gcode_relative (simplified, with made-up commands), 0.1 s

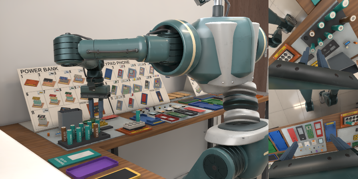R 347 -140 217, 0 0 -100, 0 100 0, 110. L 395 286 87, 0 0 -100, 82 57 0, 26. Base. Camera -625 949 402, 75 -64 -17, -65 -76 -2

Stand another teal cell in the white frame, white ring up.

T2 G91 G1 X0.8 Y-0.2 Z-7.1
